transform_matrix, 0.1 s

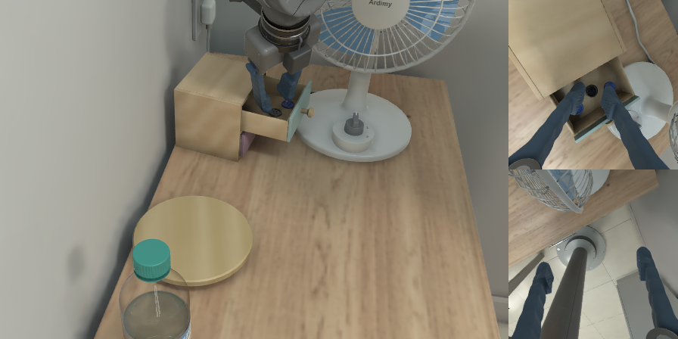R 416 0 319, 0 0 -100, 47 -88 0, 124. L 619 273 103, 33 -24 -91, -4 -97 24, 26. Camera 13 775 592, 61 -48 -63, -58 -81 6
right matrix: 0.881 0.473 -0.001 0.416 0.473 -0.881 0.001 0.000 0.000 -0.001 -1.000 0.319; gripper: 0.124
left matrix: 0.944 -0.037 0.329 0.619 0.046 -0.970 -0.240 0.273 0.328 0.242 -0.913 0.103; gripper: 0.026

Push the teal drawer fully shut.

right matrix: 0.881 0.472 0.000 0.416 0.472 -0.881 0.000 0.000 0.000 0.000 -1.000 0.319
left matrix: 0.944 -0.001 0.330 0.594 0.096 -0.955 -0.279 0.277 0.315 0.295 -0.902 0.132
